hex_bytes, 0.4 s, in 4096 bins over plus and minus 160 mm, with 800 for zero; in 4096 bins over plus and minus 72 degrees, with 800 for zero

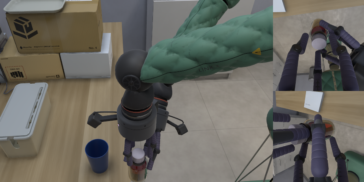R 8 558 373, -27 65 -71, -69 38 61, 59. L 1 501 359, 1 100 0, -41 0 91, 48. Camera 733, 0 65 76, 100 0 0

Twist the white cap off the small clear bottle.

8008008008008008008237FA7F68108007FC801EC5
